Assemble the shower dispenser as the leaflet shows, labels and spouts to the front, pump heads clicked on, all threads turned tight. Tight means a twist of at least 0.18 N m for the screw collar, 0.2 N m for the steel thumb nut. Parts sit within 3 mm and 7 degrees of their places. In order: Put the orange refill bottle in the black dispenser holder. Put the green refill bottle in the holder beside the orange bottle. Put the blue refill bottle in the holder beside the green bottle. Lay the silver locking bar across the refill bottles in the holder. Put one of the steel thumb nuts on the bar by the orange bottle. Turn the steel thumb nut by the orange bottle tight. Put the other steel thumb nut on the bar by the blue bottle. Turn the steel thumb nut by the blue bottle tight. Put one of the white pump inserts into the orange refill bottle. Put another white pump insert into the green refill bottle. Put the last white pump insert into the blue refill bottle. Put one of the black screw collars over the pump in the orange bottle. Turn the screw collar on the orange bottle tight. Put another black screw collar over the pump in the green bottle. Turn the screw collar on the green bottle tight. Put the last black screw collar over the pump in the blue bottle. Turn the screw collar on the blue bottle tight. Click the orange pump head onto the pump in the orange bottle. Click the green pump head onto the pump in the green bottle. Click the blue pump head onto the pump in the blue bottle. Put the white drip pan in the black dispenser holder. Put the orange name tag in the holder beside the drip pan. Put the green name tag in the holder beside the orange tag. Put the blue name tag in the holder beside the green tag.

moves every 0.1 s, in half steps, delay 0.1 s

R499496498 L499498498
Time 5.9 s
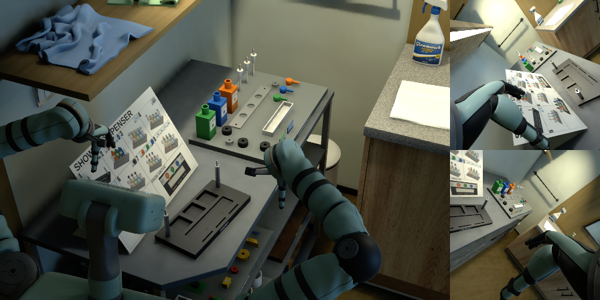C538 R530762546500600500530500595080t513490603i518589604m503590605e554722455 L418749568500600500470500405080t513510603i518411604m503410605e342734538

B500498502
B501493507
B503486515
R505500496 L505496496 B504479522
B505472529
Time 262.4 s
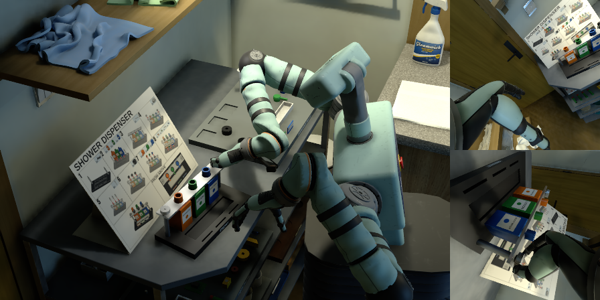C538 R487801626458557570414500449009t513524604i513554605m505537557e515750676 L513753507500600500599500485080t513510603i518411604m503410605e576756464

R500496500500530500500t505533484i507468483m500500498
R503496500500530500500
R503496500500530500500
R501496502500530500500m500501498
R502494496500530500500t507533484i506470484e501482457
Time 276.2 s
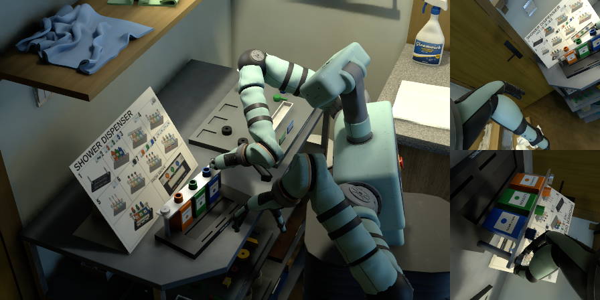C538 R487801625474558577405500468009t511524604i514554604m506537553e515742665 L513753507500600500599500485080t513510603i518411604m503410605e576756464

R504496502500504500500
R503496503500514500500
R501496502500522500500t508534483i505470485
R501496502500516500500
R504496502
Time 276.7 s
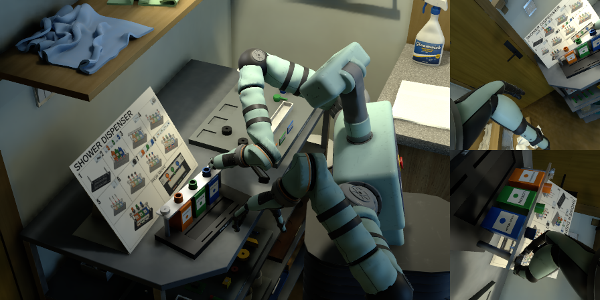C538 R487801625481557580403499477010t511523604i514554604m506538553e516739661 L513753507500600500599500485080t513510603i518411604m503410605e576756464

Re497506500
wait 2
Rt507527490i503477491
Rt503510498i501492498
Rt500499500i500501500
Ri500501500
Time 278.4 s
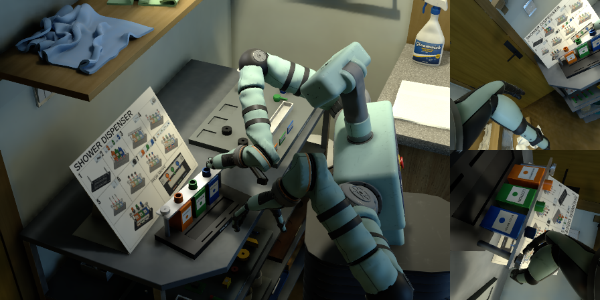C538 R487801625482558580402500479021t512516604i512564605m506536562e515740660 L513753507500600500599500485080t513510603i518411604m503410605e576756464

hold
R503494503i500498500
R501484502
R503472500
R504468502
R504470502
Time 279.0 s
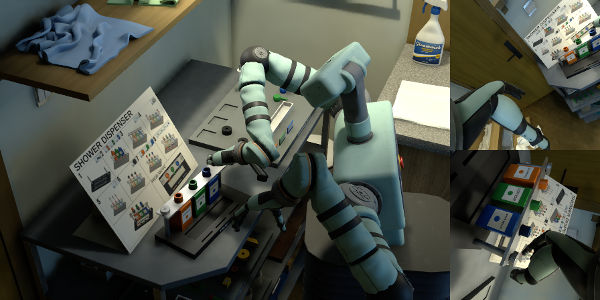C538 R487797625482558580402499479020t512516604i512562605m506536562e517736661 L513753507500600500599500485080t513510603i518411604m503410605e576756464

hold
R501492502
hold
hold
hold
Rt500498501i501504501m499500504
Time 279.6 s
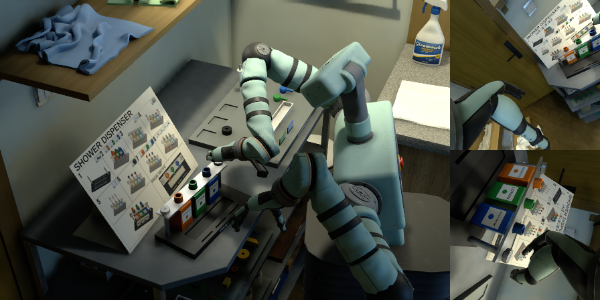C538 R487795625482558580402500479020t512516604i512562605m506536562e518735662 L513753507500600500599500485080t513510603i518411604m503410605e576756464

Rt500489501i502513502m499504519
Rt500480500i504518501m499523536
Rt500477498i505521498m499544537
Rt501483498i505515498m500544523
Rm502533507
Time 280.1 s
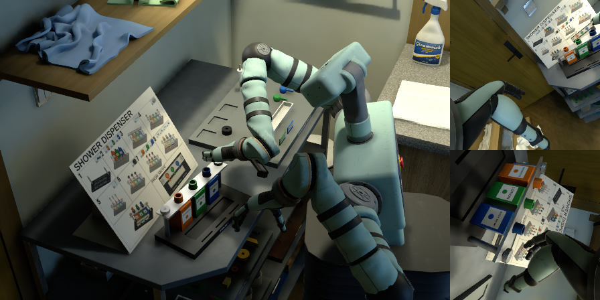C538 R487795625482558580402500479074t512493604i518587605m504573605e518735662 L513753507500600500599500485080t513510603i518411604m503410605e576756464

Ri502503499
Rt500499500m501507499
R504496505t500502500i501497500m500498499
R505490522496504498500t500508501i501492500m500491499e502506527
R507482543490506498500t500513501i500489500m500488500
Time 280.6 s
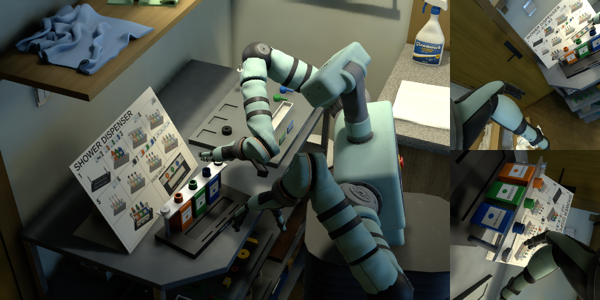C538 R488794626484559579402500480080t513492603i520583606m505585605e518735664 L513753507500600500599500485080t513510603i518411604m503410605e576756464

R510484569486510499500i500492499m500487500
R514490589480512498500t500509499i500491499m500487500e532512605
R516492601477514498500t500506499i500489500m500488500e544526619
R517494605479516499500t499510499i500488500m500488500e556532622
R515494607479516499500t500512500i500488500m500488500e570538616
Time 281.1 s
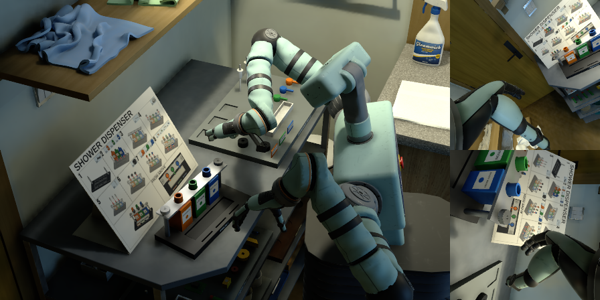C538 R491792650493573568400499491045t513508605i520566605m505565605e529740694 L513753507500600500599500485080t513510603i518411604m503410605e576756464

R516492604477516501500t500511500i500489500m500490500e583538608
R517492605478516502500t500511500i500495500m500495500e594538596
R517494605478516502500t500501500i500499500m500499500e605528580
R517494605478516502500t500508499i499495499m500495499e612522566
R517492605478516502500t500501500i500498500m500499500e614514551
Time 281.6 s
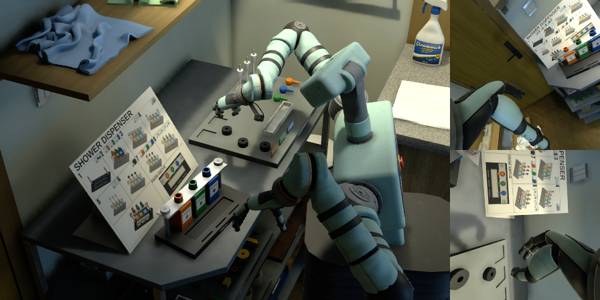C538 R495791679501586551400497506023t513520604i520556605m505555605e556748719 L513752507500600500599500485080t513510603i518411604m503410605e576756464

R517492605478516502500t500504499m500498499
R517494605478514505500t501514496i500494498m500494498
R516494604478514505500t500502500i500499500m501500500
R516494604478516505500t500507498i500496499m500498499
R517494605478516508500t499494502i500504501m500504501
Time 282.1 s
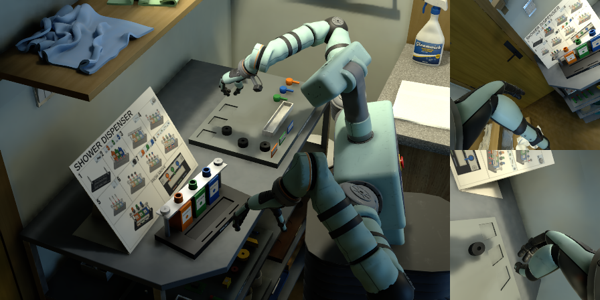C538 R499791707504595531402497521011t513528603i520552605m506552604e585748725 L513752508500600500599500485080t513510603i518411604m503410605e576756464

R517494605479514509500
R518494604479514509500
R518494604479516509500
R518494604479516509500
R517496603481514508500
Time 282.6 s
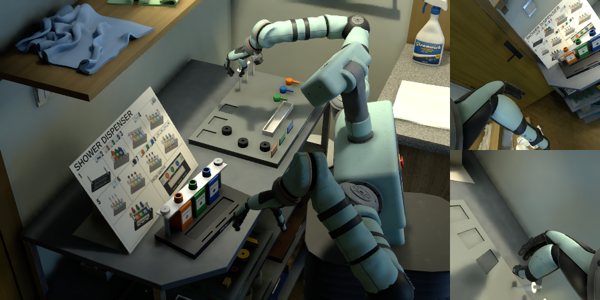C538 R503790736499599510407496536018t512524604i520555605m505555605e599746723 L513752508500600500599500485080t513510603i518411604m503410605e576756464

R517496600485512507500m500501501e504508502
R517496590491508508500e498510504
R513496569495504504500
R510500546
R506512523
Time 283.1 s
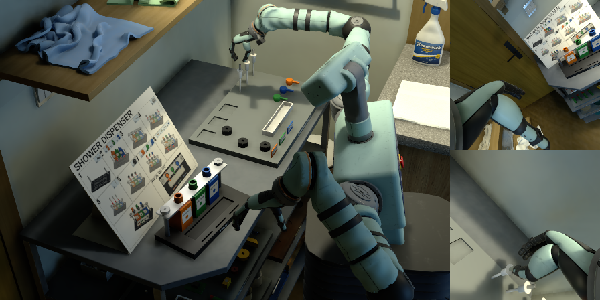C538 R506790758495600501409495542019t512524604i520555605m505556606e598748723 L513752508500600500599500485080t513510603i518411604m503410605e576756464

R504520507
R502514499
hold
hold
hold
hold
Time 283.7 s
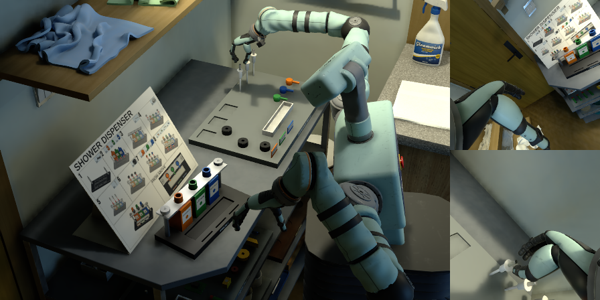C538 R506794759495600501409495542019t512524604i520555605m505556606e598748723 L513752508500600500599500485080t513510603i518411604m503410605e576756464

hold
R500496497
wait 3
R500508497
R501520494501500502500
R501524494
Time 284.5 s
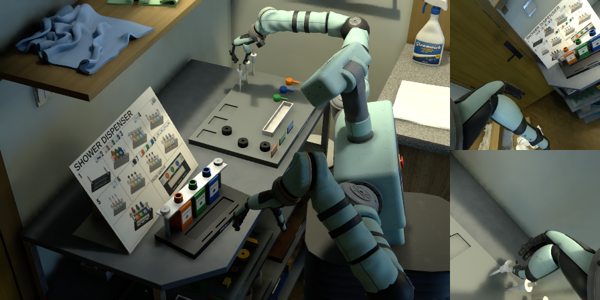C538 R505795758495600502409495542019t512524604i520555605m505556606e598748723 L513752508500600500599500485080t513510603i518411604m503410605e576756464

R502522496
R502512499
hold
hold
Rt500503500i500498500m500496500
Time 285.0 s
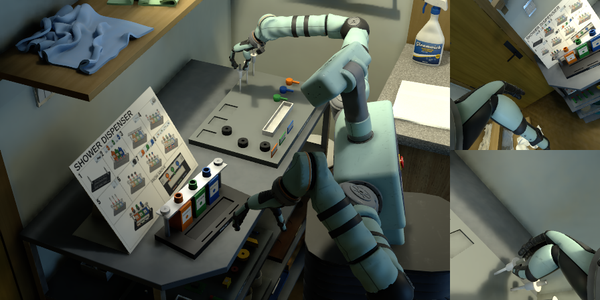C538 R505800758495600502409494542019t512524604i520555605m505556606e598748723 L513752508500600500599500485080t513510603i518411604m503410605e576756464

Rt500505500i500496500m500494500
Ri500496500m500494500
Rt500505500i500495500m500495499
Rt500504500i500495500
Rt501502499i500499499
